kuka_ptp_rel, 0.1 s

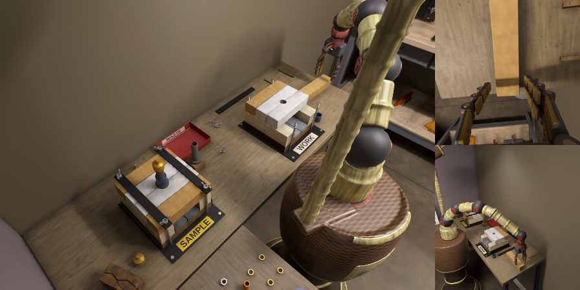R joints 34 46 21 55 1 58 36, 665 -418 82, 0 1 -100, 94 33 0, 73. Torso joints 276. Base. Camera -327 612 981, 62 -26 -74, -39 -92 0

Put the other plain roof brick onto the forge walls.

; hold
